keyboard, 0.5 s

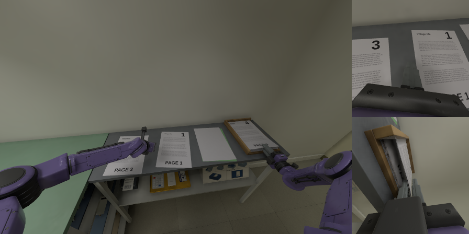R 564 597 486, -6 7 100, -1 -100 7, 13. L -146 578 491, 18 71 68, 97 0 -25, 0. Base. Camera 1509, 0 59 81, 100 0 0

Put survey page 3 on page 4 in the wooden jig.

R> d4 r1 s28
